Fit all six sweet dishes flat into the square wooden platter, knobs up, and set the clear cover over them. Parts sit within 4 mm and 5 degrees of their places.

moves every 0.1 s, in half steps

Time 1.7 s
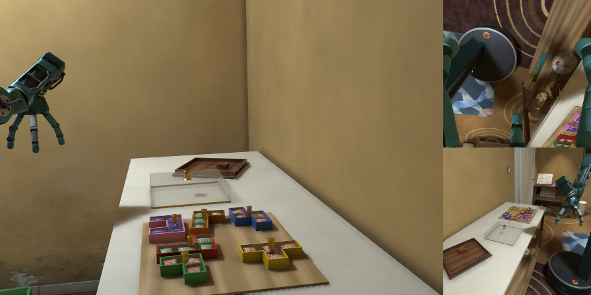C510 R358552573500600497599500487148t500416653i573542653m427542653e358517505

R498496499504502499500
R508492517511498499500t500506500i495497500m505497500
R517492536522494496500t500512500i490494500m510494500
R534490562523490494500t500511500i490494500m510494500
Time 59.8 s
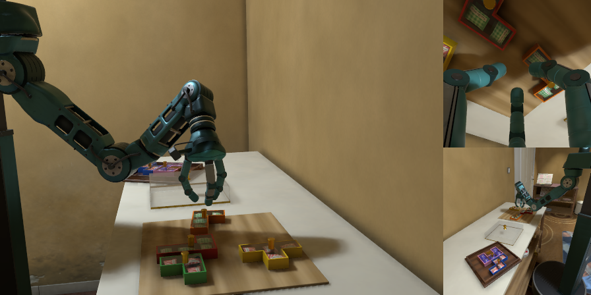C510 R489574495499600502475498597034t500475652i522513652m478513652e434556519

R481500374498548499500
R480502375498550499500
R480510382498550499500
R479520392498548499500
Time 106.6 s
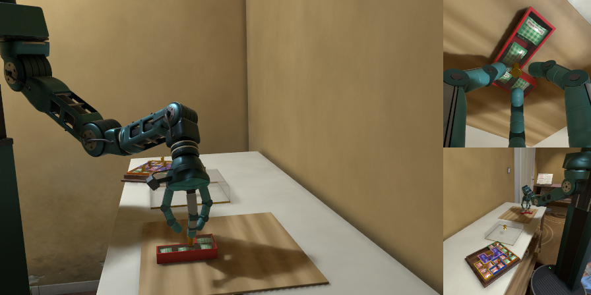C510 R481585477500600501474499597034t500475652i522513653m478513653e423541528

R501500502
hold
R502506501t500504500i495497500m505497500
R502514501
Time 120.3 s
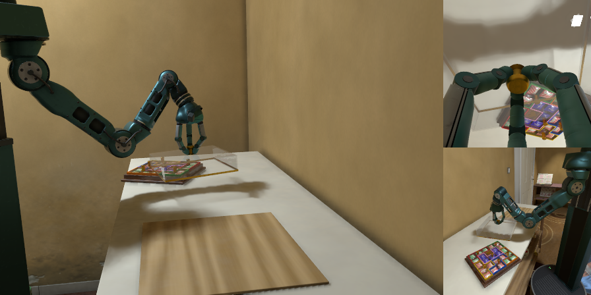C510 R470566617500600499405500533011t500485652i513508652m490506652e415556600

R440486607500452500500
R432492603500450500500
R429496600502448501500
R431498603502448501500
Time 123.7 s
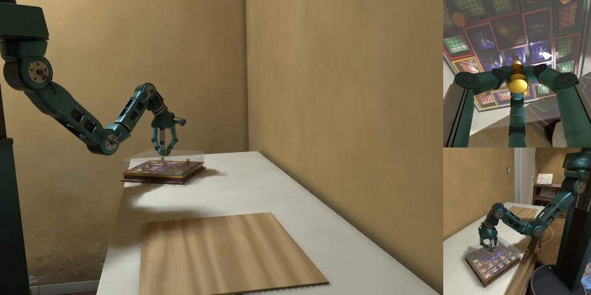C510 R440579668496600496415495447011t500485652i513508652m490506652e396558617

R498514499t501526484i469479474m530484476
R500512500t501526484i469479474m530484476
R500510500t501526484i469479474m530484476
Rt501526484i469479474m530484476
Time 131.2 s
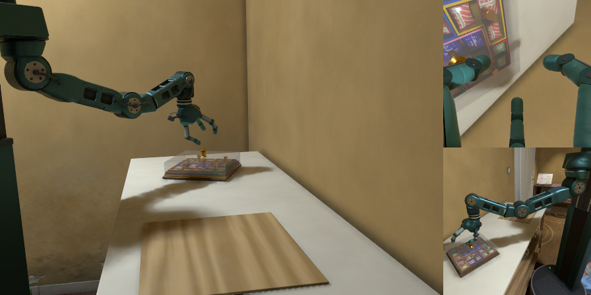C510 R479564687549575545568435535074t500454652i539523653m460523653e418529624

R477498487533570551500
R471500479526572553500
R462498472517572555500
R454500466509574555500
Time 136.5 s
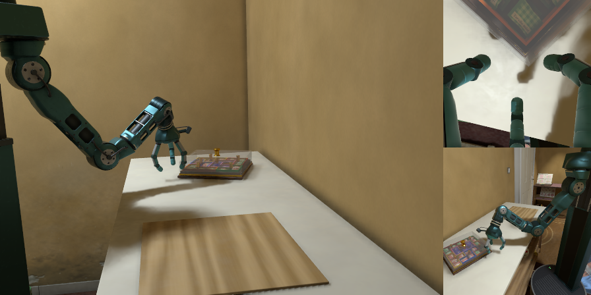C510 R450591655508600504501504400075t500454653i540523653m460523653e400567600

R541538508
R541518508
R540504507
R538500507
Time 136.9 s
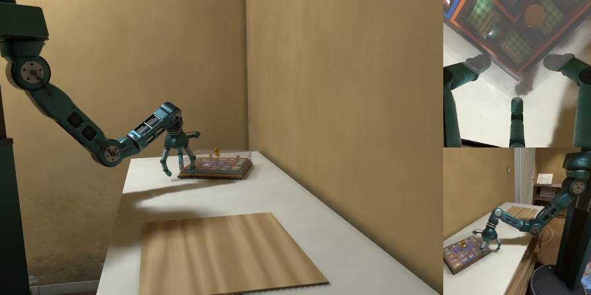C510 R457594656508600504502504400074t500455653i540523653m460523653e404564600

R538498507
R538498507
R529498506
R508492500
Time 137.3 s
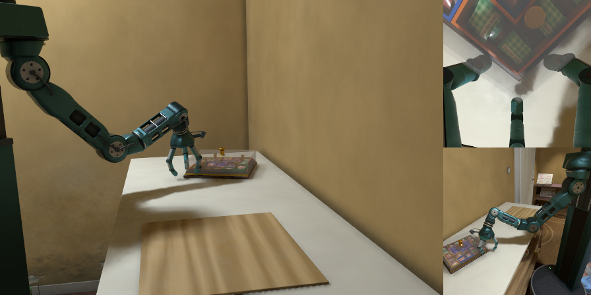C510 R463594657508600505502504400074t500455653i540523653m460523653e408561601

R487484496t500498500
R460462493
R441442489
R431426486
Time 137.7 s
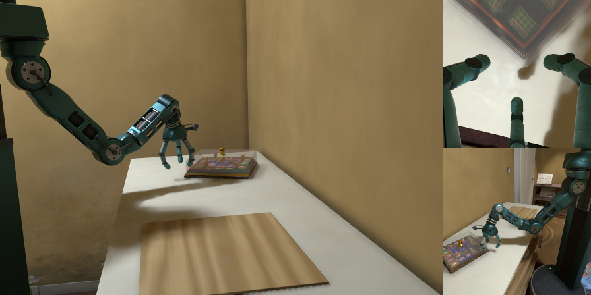C510 R454585656510599505501505400075t500453653i540523653m460523653e405563601

R429420486t500501500
R441430489
R457446492
R476470495
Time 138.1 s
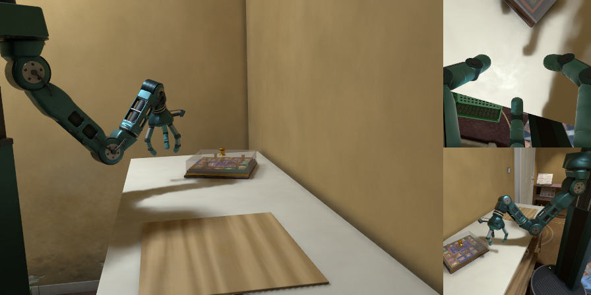C510 R443572654510599505501505400075t500454653i540523653m460523653e403563603

hold
R498500499499500502500
R500500500
hold
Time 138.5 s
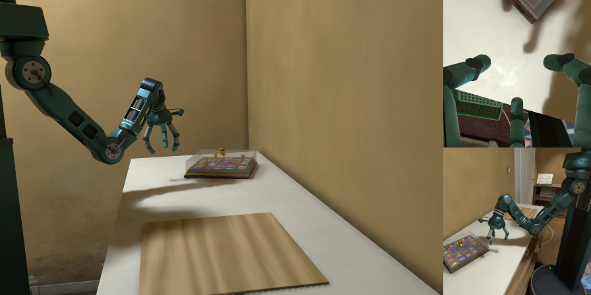C510 R443572653509599505501505400075t500454653i540523653m460523653e403563604

hold
hold
hold
hold
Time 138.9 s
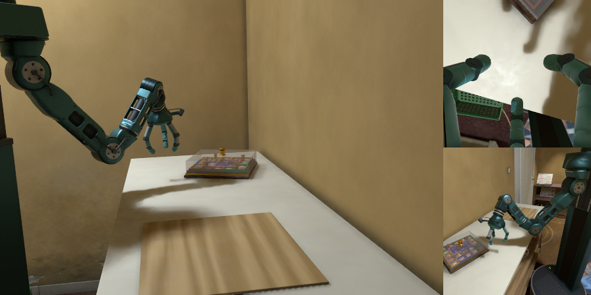C510 R443572653509599505501505400075t500454653i540523653m460523653e403563604

hold
hold
hold
hold
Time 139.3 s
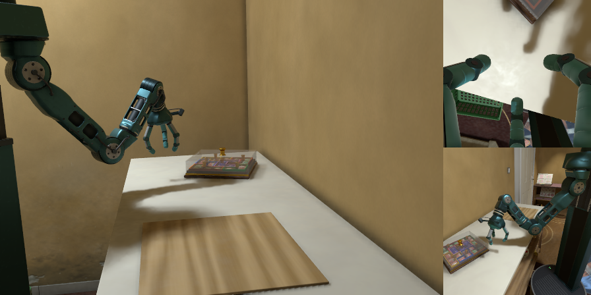C510 R443572653509599505501505400075t500454653i540523653m460523653e403563604

done
